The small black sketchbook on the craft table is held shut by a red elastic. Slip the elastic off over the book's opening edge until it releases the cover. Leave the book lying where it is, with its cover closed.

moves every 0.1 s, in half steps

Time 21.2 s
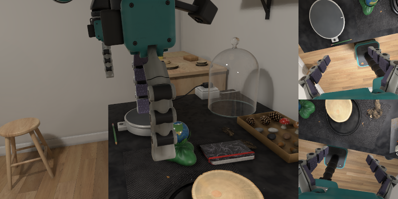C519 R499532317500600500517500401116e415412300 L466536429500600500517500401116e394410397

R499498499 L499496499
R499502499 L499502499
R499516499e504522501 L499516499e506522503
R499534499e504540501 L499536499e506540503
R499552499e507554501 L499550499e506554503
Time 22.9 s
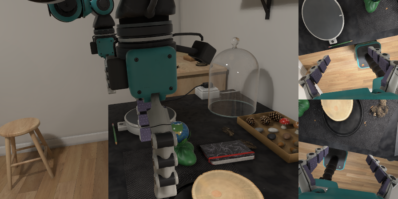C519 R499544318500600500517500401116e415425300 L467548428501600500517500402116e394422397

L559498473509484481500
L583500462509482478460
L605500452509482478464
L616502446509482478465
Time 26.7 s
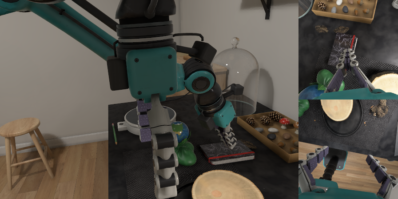C519 R499545317500600500517500401116e415424300 L552584390541587528557500418000e437476375

L500508500
L500510500
L501510499
L501510499
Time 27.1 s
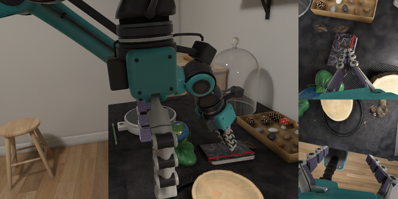C519 R499545317500600500517500401116e415424300 L552585390541587528557500418000e437478375

L501510499
L500510500
L500510500
L499510501
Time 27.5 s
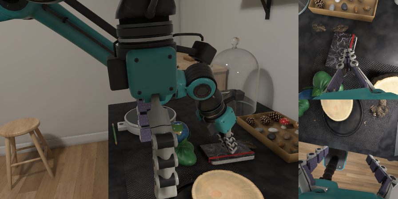C519 R499544317500600500517500401116e415424300 L553588390541587528557500418000e438480375

L497510500
L497510500
L497510500
L499510501
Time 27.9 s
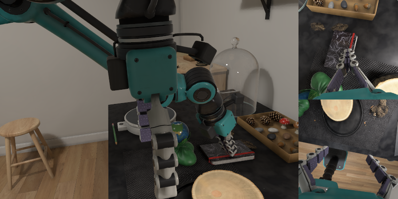C519 R499544317500600500517500401116e415424300 L553590390541587528557500418000e438481375

L497496500
hold
L500496500
hold
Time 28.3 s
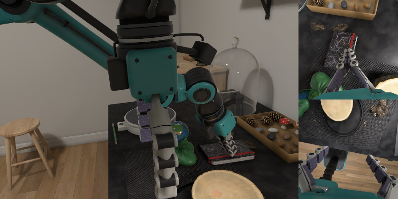C519 R499545317500600500517500401116e415424300 L553590390541587528557500418000e438481375

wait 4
L499498499
L498500493
L501500487
L502500480
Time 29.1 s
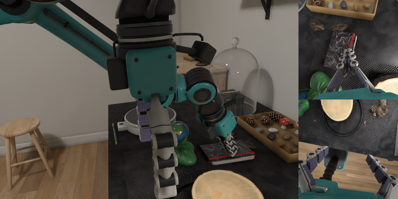C519 R499544317500600500517500401116e415424300 L553590389541587528557500418000e438482375

L501500474
L503500473
L501500474
L502500483
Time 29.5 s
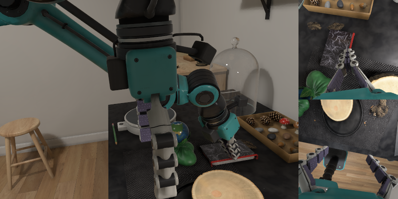C519 R499544317500600500517500401116e415424300 L553590385541587528557500418000e438482373

L500500492500500500500
L498500496
hold
hold
